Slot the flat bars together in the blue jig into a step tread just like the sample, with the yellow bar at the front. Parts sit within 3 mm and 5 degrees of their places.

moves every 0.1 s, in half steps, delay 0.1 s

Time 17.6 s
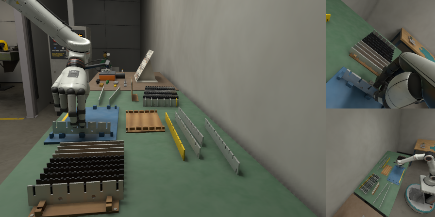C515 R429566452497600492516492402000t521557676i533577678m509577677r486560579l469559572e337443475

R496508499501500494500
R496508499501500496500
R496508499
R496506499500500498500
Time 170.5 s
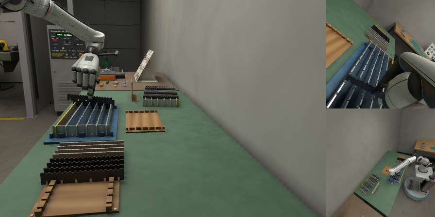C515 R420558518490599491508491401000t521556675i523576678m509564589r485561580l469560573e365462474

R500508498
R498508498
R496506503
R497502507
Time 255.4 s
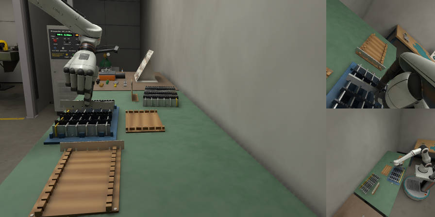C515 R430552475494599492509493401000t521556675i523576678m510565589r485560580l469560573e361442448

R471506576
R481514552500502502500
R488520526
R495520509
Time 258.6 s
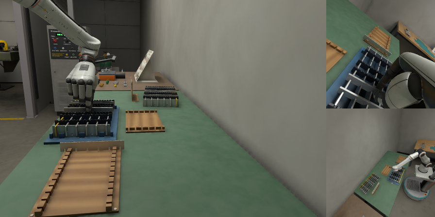C515 R425565494498600493507493400000t521556675i523576678m510565589r486561579l469560572e363450461

R495504497502500498500
R497508496
R500508498500500498500
R500504498500500498500
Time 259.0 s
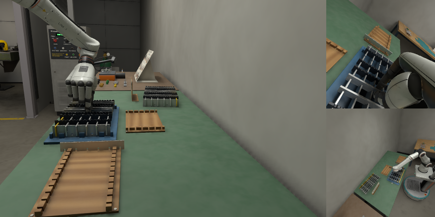C515 R425566494500600494507494400000t521556675i523576678m510565589r486561579l469560572e363450461

hold
hold
R500502498t502510497i502489496
Rt501504499i501496499
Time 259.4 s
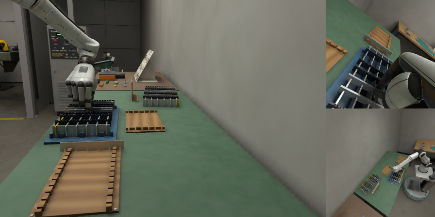C515 R425567494500600493507493400000t521556675i523576678m510565589r486561579l469560572e363450461

R499502496t500499500i500501500
Rt500499500i500501500
Rt500498500i499502500
Rt500498500i499502500
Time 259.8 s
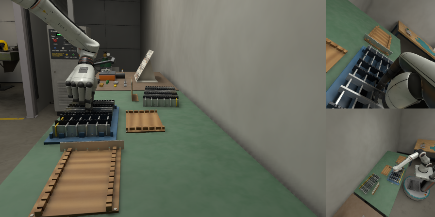C515 R425567493500600493507493400000t521554676i523577678m510565589r486561579l469560572e363450461

Ri500502500
R500496498i500502500
R500484498
R499468496m500500501r500500501l500500501
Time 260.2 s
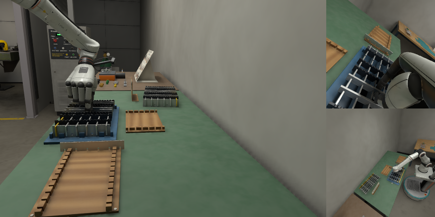C515 R425567493500600493507493400000t521552676i523579678m510565589r486561579l469560572e363450461

R500454490t500499500i499503500m500501505r500499502l500500504
R506452477m500498509r500497509l501497507
R515464449502498500500t500498501m500495508r500498506l501498504
R526482420i500501500m499498508l501497505
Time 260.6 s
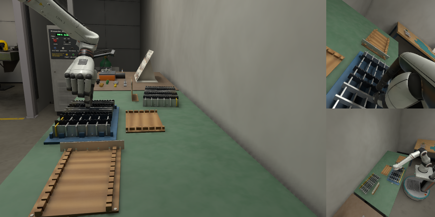C515 R426558490500600494508494400000t521552676i523582678m510563596r486558585l469558578e361447457

R533494399502498500500m499502505r500498505l501498504
R534502392502496500500t501499500m499502505l501498504
R535506388502496500500r500498504l501500503
R535508388502496500500r500500503l501500502
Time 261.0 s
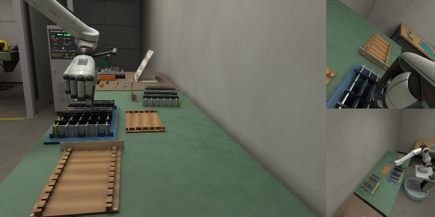C515 R433557469500600497511497401002t521550676i523583678m509563603r486556591l470555582e359441446

R535510386m500499502r500501502
R535512388500498498500l500500501
R536512392500496498500r500501501
R534514396500496500500
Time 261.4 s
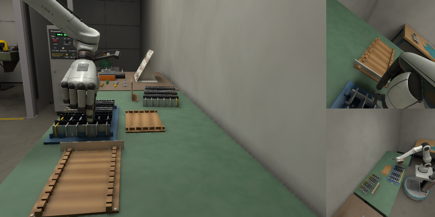C515 R441560446500600499513499401001t522550676i523583678m509562605r486557593l470555584e358438436

R529516410500498498500
R522518429500498498500
R512518455
R506516475
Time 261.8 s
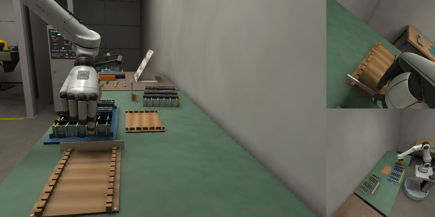C515 R447564428499600501515501401001t522550676i523583678m509562606r486557594l470555585e360437429

hold
R499502496
hold
hold
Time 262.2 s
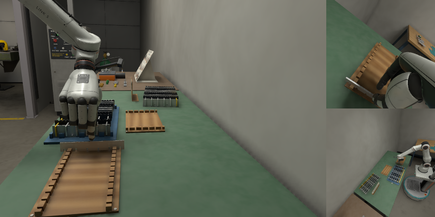C515 R447565426500600500515500401001t522550676i523583678m509562606r486557594l470555585e361437429

R500508502
R499516504
R498520502
R498522500
R500522498
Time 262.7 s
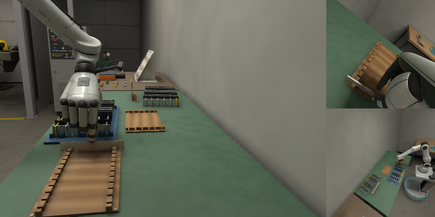C515 R447568427500600500515500401001t522550676i523583678m509562606r486557594l470555585e363438430

R500516498
R498510498
R498508500t500502500i500499500
R500504498t500504500i500497500
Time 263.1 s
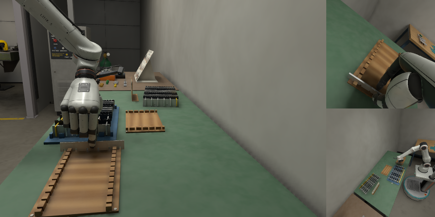C515 R447572427500600500515500401001t522550676i523583678m509562606r486557594l470555585e365439431

R500502498
Rt499504500i500496500
Rt499504500i500496500
Rt500504500
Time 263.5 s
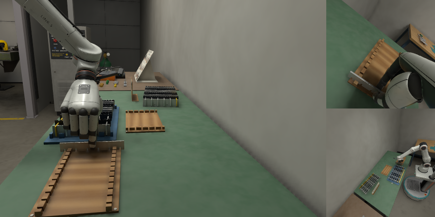C515 R447573427500600500515500401000t521554676i523580678m509562606r486557594l470555585e366440431

R500498498t500499500i500501500
Rt501505498i501494498m500500499r500500499l501500499
Rt501511496i502488496m500499495r500500496l501500496
Rt502515494i503484494
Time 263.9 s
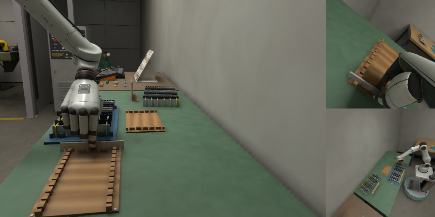C515 R447573426500600500515500401000t521555676i523578678m509562605r486557594l470555584e366440431

Rm500500495r500500496l501501496
R498496498m500500495r500500496l501501496
R498486498t501514496r500500496
R498474500i502487495m500500496r500501496l500501497
